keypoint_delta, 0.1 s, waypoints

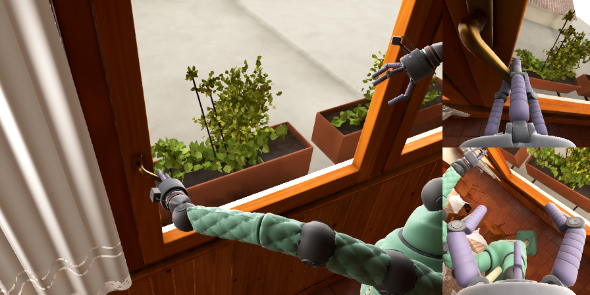R 476 648 1020, -73 68 4, -3 -9 100, 102. L -180 913 905, -40 26 88, 59 -66 46, 24. Camera 2309, 1 66 75, 100 -1 0

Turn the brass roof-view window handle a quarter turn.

R500501500501499501501499501 L509470504505497498548476528
